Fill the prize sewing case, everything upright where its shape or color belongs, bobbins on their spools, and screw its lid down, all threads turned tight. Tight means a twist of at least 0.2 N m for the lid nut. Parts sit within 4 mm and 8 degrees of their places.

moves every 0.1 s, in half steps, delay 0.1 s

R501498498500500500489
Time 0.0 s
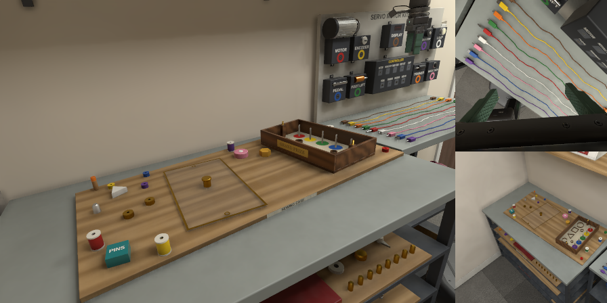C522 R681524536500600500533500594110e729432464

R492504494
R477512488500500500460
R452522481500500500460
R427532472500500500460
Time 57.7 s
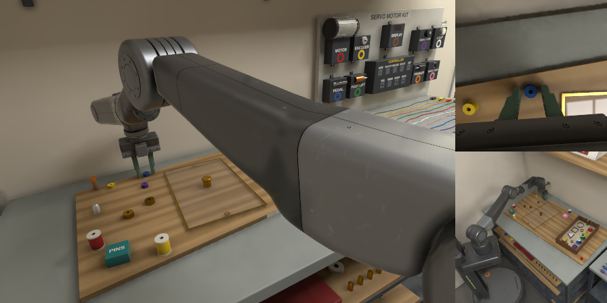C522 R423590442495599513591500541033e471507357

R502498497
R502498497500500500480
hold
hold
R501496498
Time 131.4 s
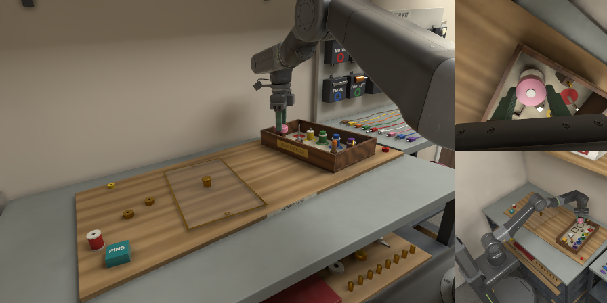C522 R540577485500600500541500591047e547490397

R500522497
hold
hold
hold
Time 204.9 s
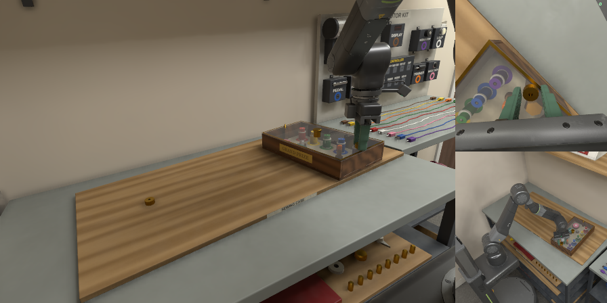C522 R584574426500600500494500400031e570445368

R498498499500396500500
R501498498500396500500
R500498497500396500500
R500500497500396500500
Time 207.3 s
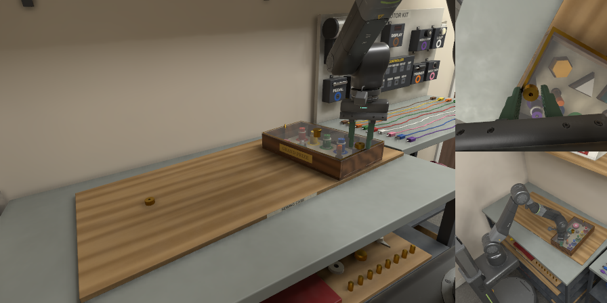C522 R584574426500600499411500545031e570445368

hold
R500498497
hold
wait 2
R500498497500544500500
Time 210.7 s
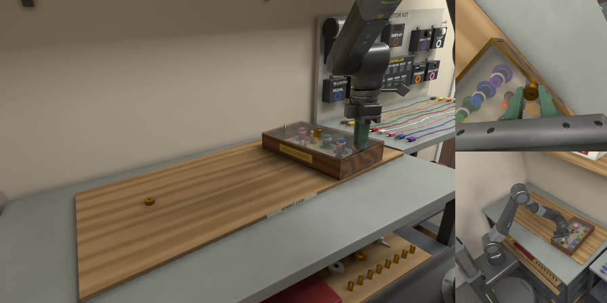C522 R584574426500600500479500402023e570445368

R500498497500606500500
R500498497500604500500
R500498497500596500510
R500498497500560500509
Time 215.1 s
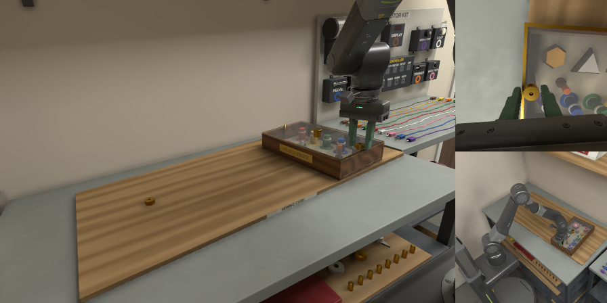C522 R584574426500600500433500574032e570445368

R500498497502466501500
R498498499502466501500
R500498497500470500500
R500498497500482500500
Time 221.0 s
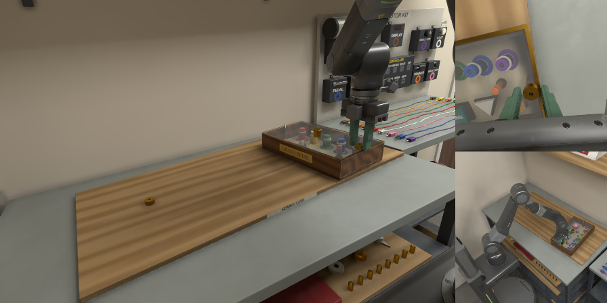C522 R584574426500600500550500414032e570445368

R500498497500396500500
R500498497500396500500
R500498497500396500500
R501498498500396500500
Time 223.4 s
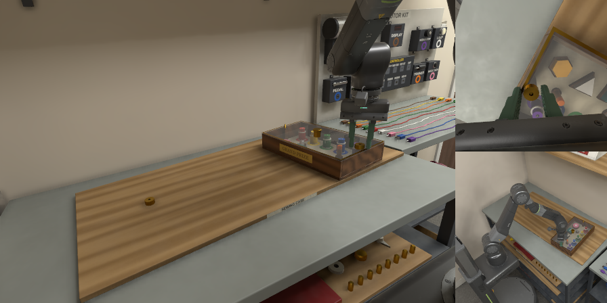C522 R584574426500600500411500546032e570445367

hold
hold
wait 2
R500498497500544500500
R500498497500588500500
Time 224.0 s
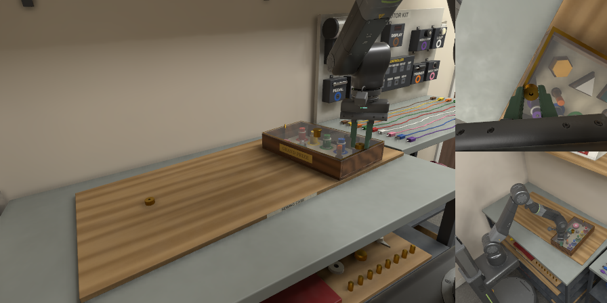C522 R584574426500600500413500549023e570445367

R500498497500602500500
R500498497500604500500
R500498497500604500500
R500498497500604500500
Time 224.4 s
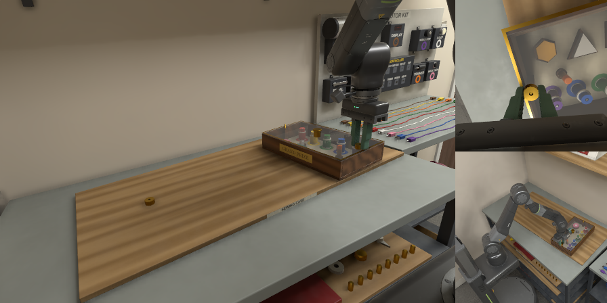C522 R584574426500600500472500596023e570445367

R500498497500604500500
R500498497500604500500
R500498497500604500500
R500498497500604500500
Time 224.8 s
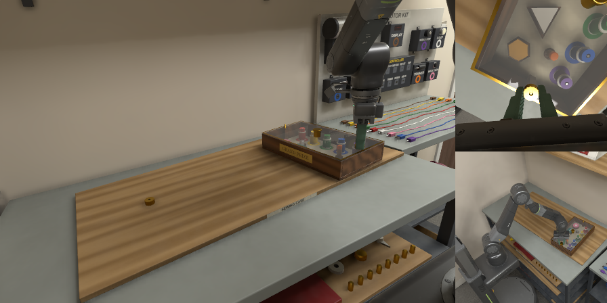C522 R584574426500600500548500588023e570445368

R500498497500604500500
R500498497500604500500
R500498497500604500500
R500498497500604500500
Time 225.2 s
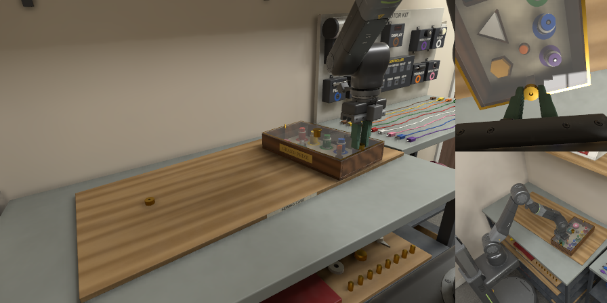C522 R584574426500600500596500528023e570445368

R500498497500604500500
R500498497500604500500
R498498496500604500500
R498498496500604500500
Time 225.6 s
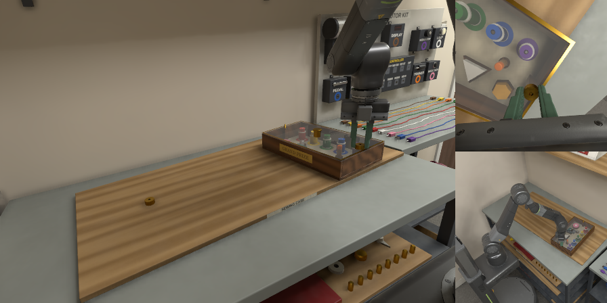C522 R584574426500600500588500452023e570445368

R498498496500604500500
R498498496500606500500
R498498496500606500500
R498498496500604500500
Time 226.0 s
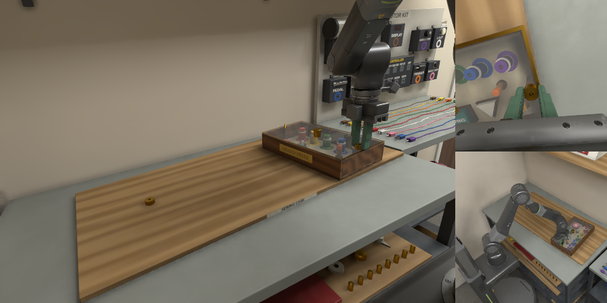C522 R584574426500600500528500404023e570445368

R498498496500604500500
R498498496500604500500
R498498499500604500500
R498498499500604500500
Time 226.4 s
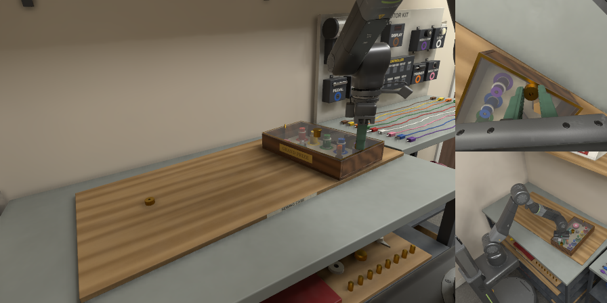C522 R584574426500600500452500412023e570445368

R498498499500604500500
R498498499500596500510
R498498499500560500509
R498498499500522500500
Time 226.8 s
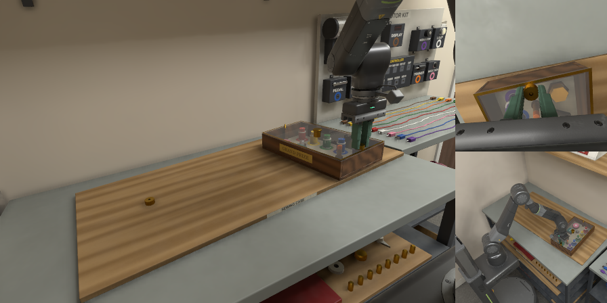C522 R584574426500600500406500466023e570445368

hold
R500500497500492500500
R500498497500456500500
R500498497500418500500
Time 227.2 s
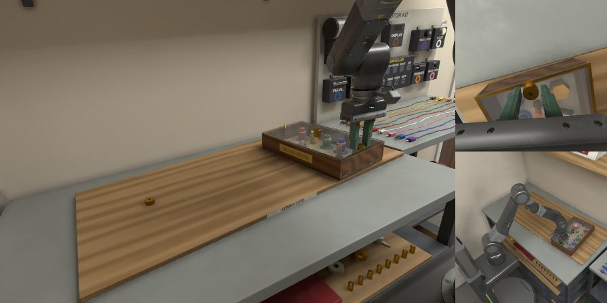C522 R584575426500600500407500464032e570445368

R500498497500398500500
R500498497500396500500
R500498497502396501500
R500498497502396501500
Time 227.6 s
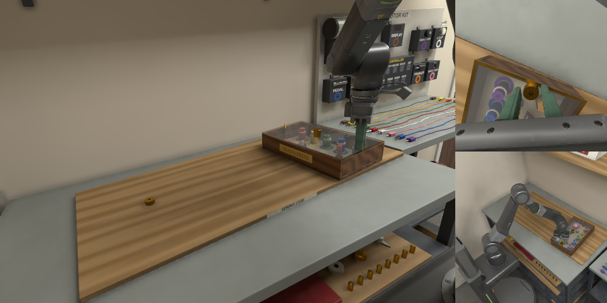C522 R584574426500600500456500410032e570445368

R500498497500396500500
R500498497500396500500
R500498497500396500500
R500498497500396500500
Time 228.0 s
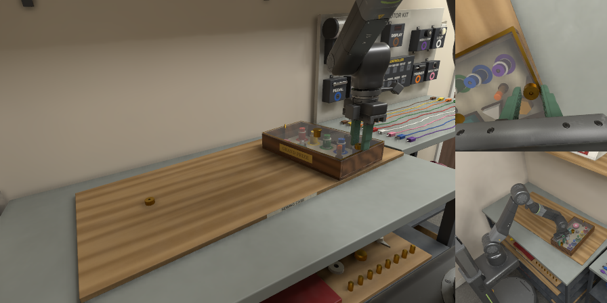C522 R584574426500600500533500406032e570445368

R500498497500396500500
R500500497500396500500
R500498497500396500500
R498498499502396501500
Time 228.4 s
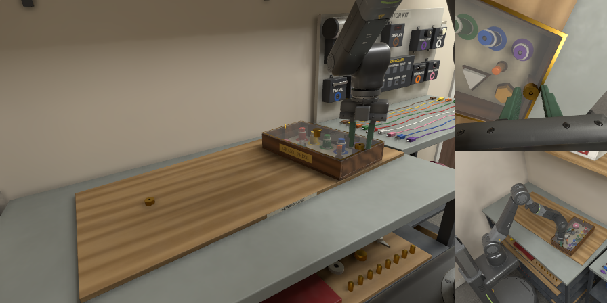C522 R584574426500600499590500456032e570445368

R498498499502396501500
R501498498500396500500
R501498498501396498500
R500498497500396500500
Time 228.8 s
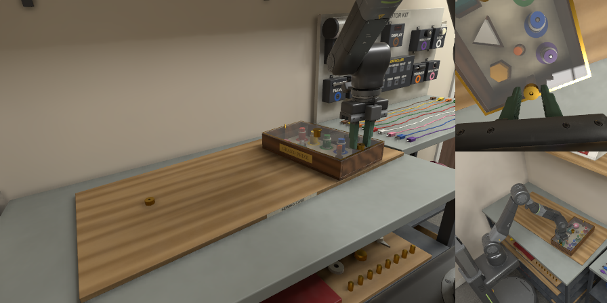C522 R584574426500600500594500533032e570445368

R498498496500396500500
R500498497500396500500
R500498497500396500500
R500498497502396501500
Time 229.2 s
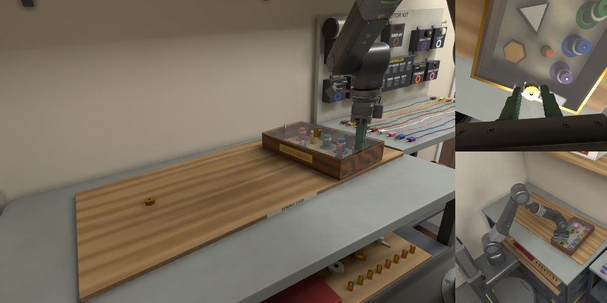C522 R584574426500600499544501590032e570445368

R500500497502396501500
R501498498501396498500
R500498500501396498500
R498498499500396500500
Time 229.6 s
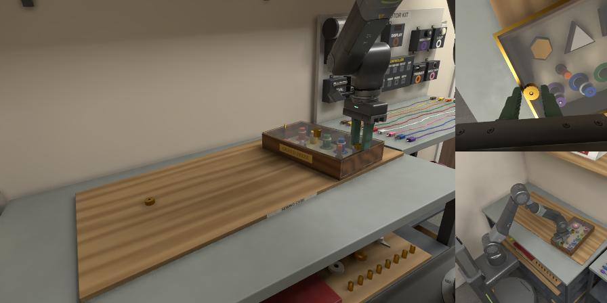C522 R584574426500600500467500594032e570445368

R500498497500396500500
R500498497500404500500
R500498497500440500500
R500498497500478500500
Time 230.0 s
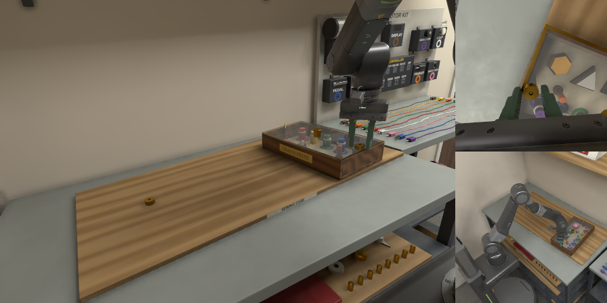C522 R584574426500600500413500549032e570445368

hold
R500498497502500501486
hold
hold
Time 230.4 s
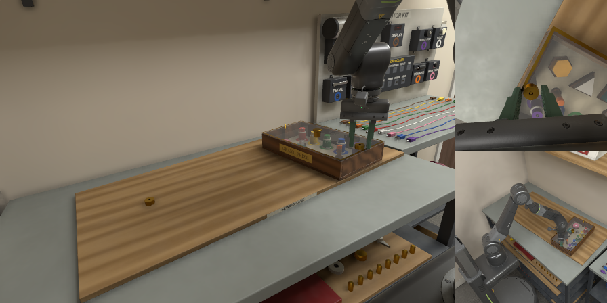C522 R584574426500600500411500545032e570445368

hold
hold
hold
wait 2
R500500497500544500500
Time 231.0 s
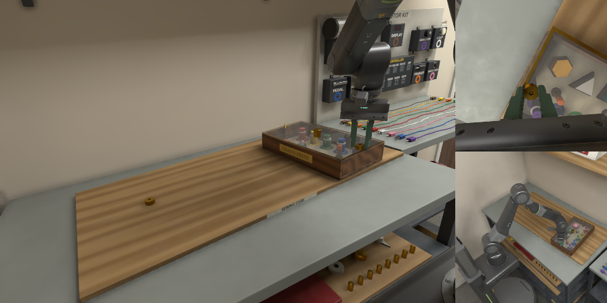C522 R584574426500600500411500546023e570445367

R500500497500588500500
R500500497500604500500
R500500497500604500500
R500500497500604500500
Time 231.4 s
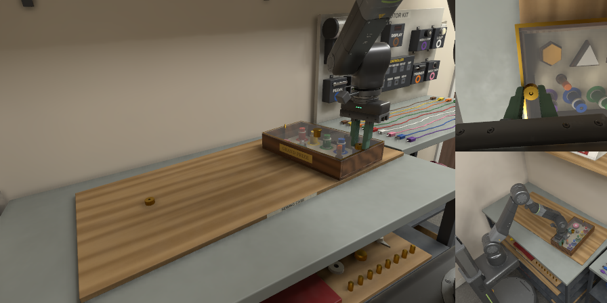C522 R584574426500600500454500589023e570445367

R500500497500606500500
R500500497499606502500
R500500497499604502500
R500500497500604500500
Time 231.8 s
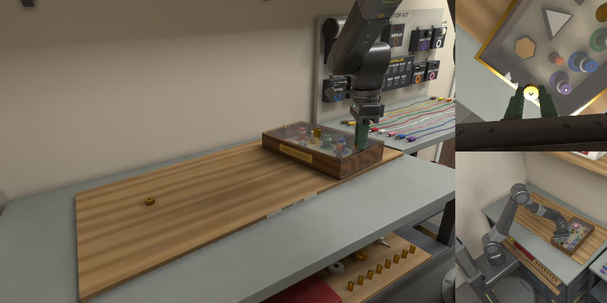C522 R584574426500600500531500595023e570445367

R500500497498606499500
R500500497498606499500
R500500497500604500500
R500500497500604500500
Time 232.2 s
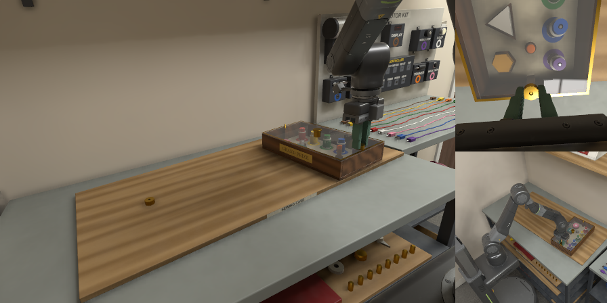C522 R584574426500600500589500545023e570445368

R500500497500602500500
R500500497500592500500
R500500497500580500500
R500500497500574500500
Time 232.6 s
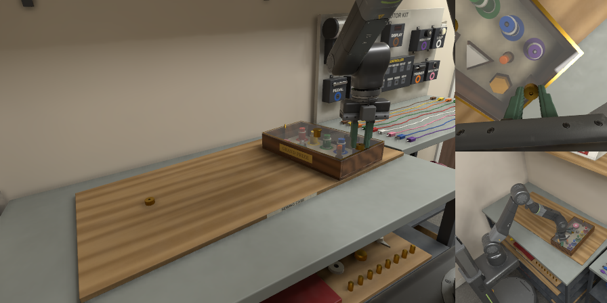C522 R584574426500600500597500475023e570445368

R500500497500572500500
R500500497500574500500
R500500497500572500500
R500498497500554500500
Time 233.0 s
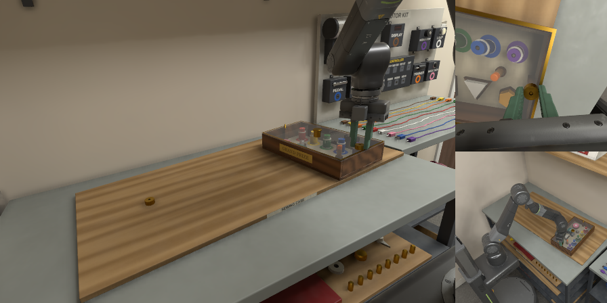C522 R584574426500600500570500429024e570445368

R500498497500536500500
R500498497500528500493
R500498497500526500500
R500498497501524498504
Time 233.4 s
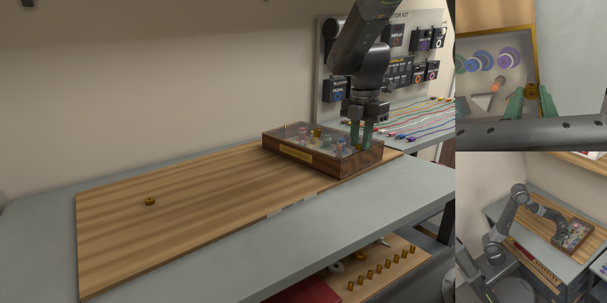C522 R584574426500600499548500412024e570445368

R500498497501522498500
R500498497500514500500
hold
hold
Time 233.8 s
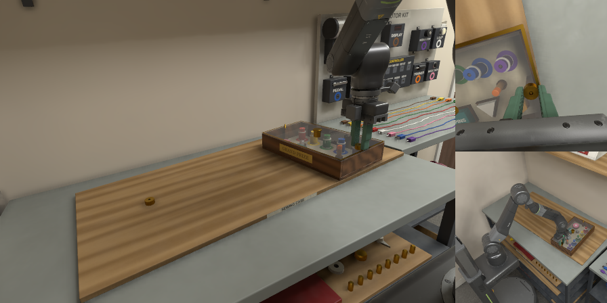C522 R584574426500600500536500407024e570445368

hold
hold
R500498497500500500510
R500498497500500500508
hold
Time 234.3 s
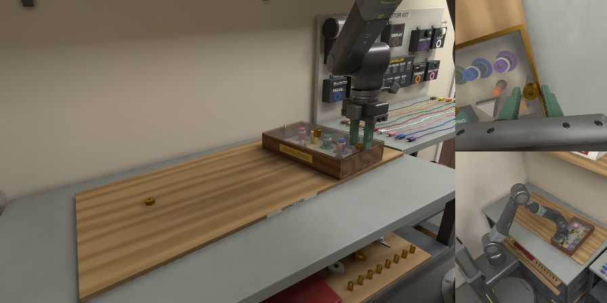C522 R584574426500600499536500407034e570445368

hold
hold
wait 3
R500480497
R497462498
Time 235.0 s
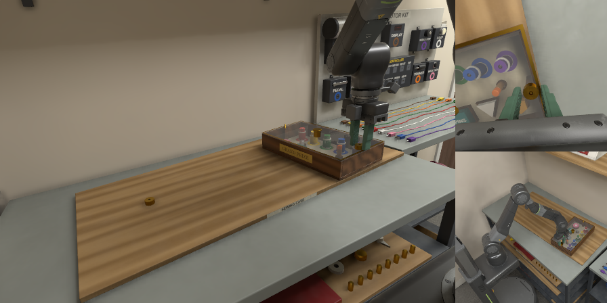C522 R584574426500600499536500407032e570445368

R482454494502494501500
R463458490500488500505
R434470485500482500500
R410486482500476500509
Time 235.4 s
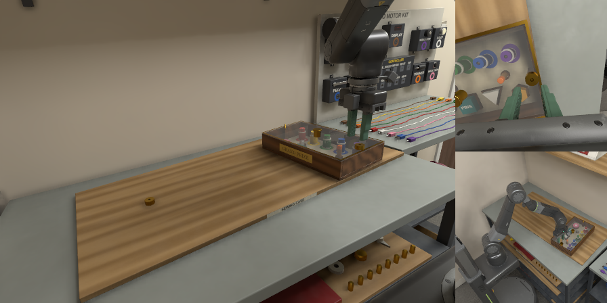C522 R580566425500600500540500408032e568441362

R393496478500470500500
R384504476500466500500
R380506476500466500500
R378506475500466500500
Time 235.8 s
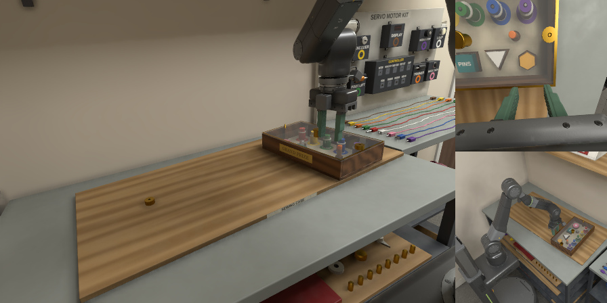C522 R558565422500600500559500419041e557439358

R381506474502466501500
R381506474500466503500
R380506476499466502500
R381506477499466502500
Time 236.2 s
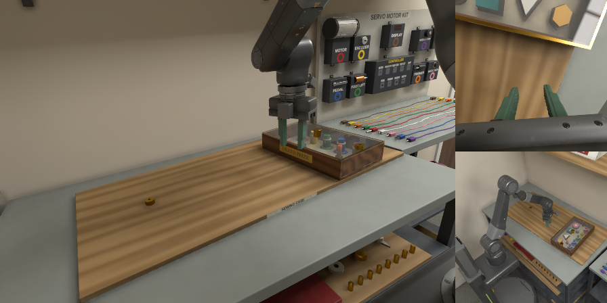C522 R531566417500600500578500437041e544440355

R381506477500466500500
R381506477500466500500
R380506476500466503500
R381506477500466503500
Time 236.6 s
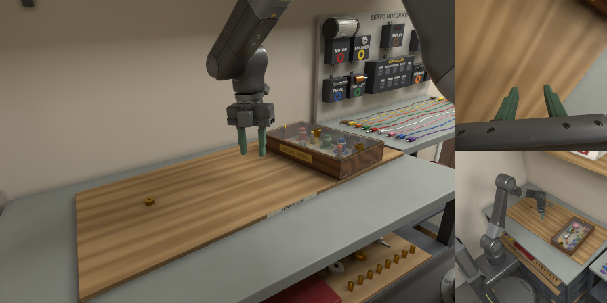C522 R504568412501600500591499459041e531444352

R383506475499466502500
R383506475499466502500
R381506477500466500500
R381506477502466501500
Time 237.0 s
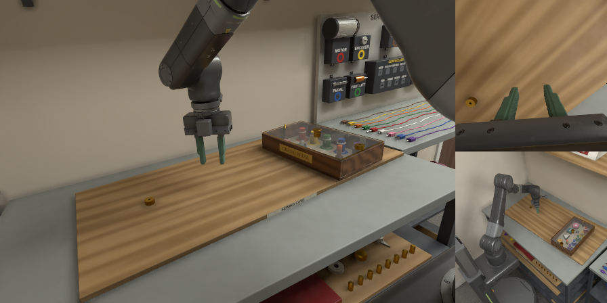C522 R478570408500600500599500484041e517450350

R381506477500466503500
R386506478499468502500
R395510479499470502500
R408514481500474500500
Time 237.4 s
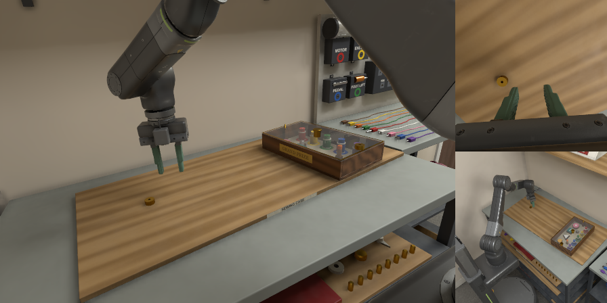C522 R452571403501600500600499510041e504460347

R442518488502482501500
R475520494500492503500
R494512498
hold
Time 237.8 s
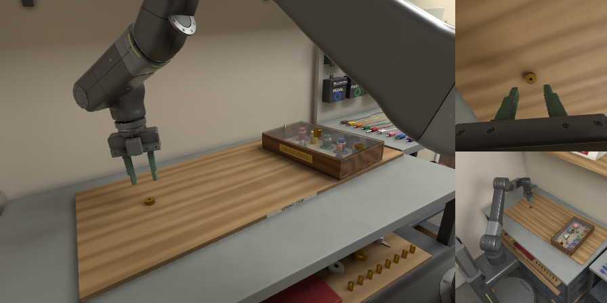C522 R437576401500600500597500524041e496469346

R503498500500500500500
hold
R503500500500500500496
R503510500
R504526498
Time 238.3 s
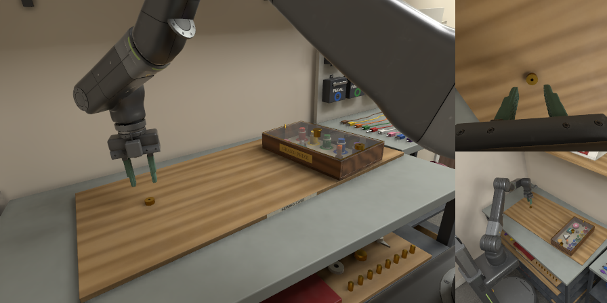C522 R437576401500600500597500524041e495470346

R504544498
R503556500
R503550500
R503534500
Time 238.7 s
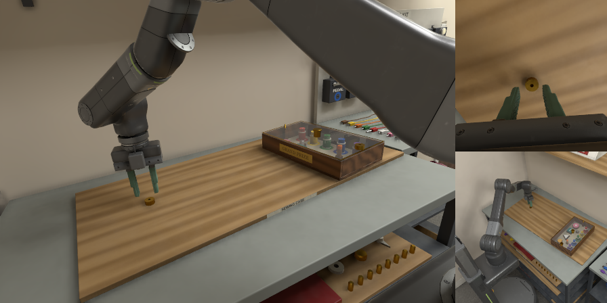C522 R437585401500600500597500524037e493474348

R503516500
R503506500
R503500500
R503498500500500500481
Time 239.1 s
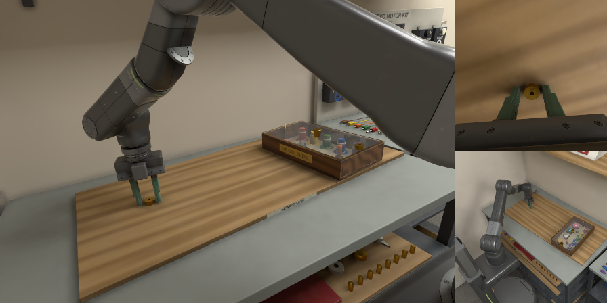C522 R437591401500600500597500524037e491477349

hold
hold
hold
hold
hold
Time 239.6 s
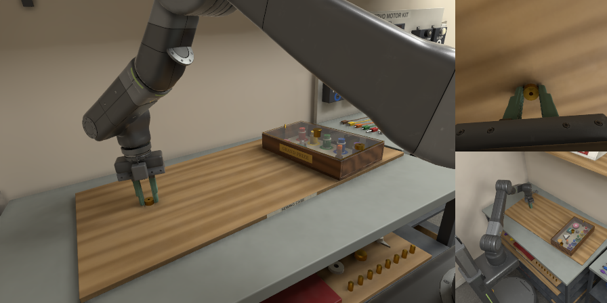C522 R437591401501600500597499524024e491477349

hold
R503498500500500500493
R503498500500500500504
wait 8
R506498499
hold
hold
hold
R504484501502498501500
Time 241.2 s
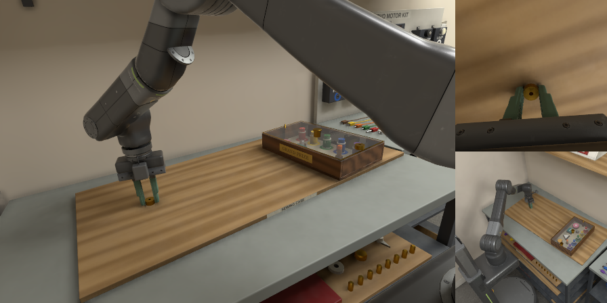C522 R438591401501600500597500524024e491477349

R510472507502494501500
R531468525499480502500
R555470544499464502500
R575474563500448500500
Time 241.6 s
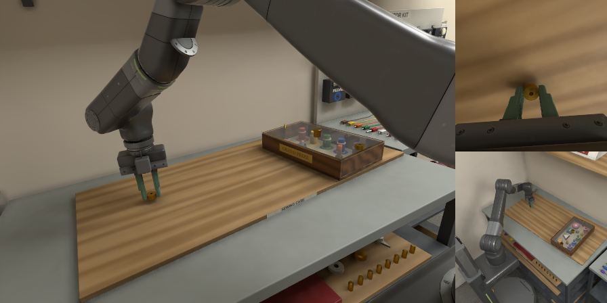C522 R441586403500600500595500531024e494474350

R588478573501438498500
R593480576500436500500
R595480577500434500500
R594480579500434500500
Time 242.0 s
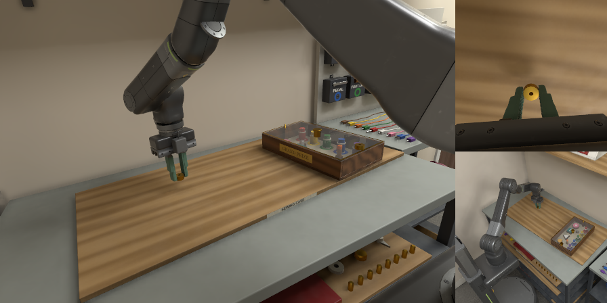C522 R458582418500600500574500568024e504469358

R594480579501434498500
R595480577501434498500
R595480577500434500500
R594482579502434501500
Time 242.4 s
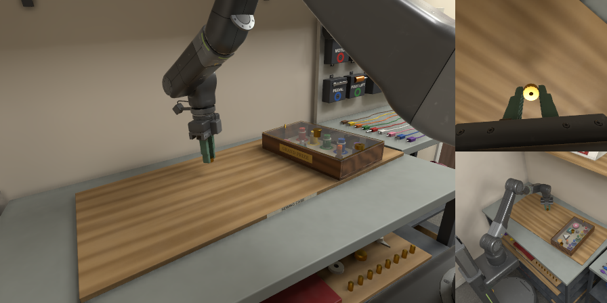C522 R479578435500600500532500595024e515467367

R593482576502434501500
R593480576500432500500
R592482578501432498500
R592482578501434498500
